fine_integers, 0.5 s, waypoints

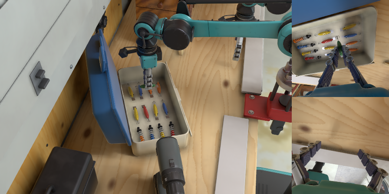R 485 -179 62, 0 0 -100, 0 -100 0, 116. L 786 123 103, 0 0 -100, 41 -91 0, 13. Camera 577 949 1004, 17 -64 -75, -97 -24 -2
48488,-17855,6226,-31414,2,25,11600,78628,12301,10320,30670,6633,46,1275

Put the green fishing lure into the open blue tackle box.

48552,-17830,6189,-31421,5,9,11598,78777,12541,3120,30687,6637,-52,0
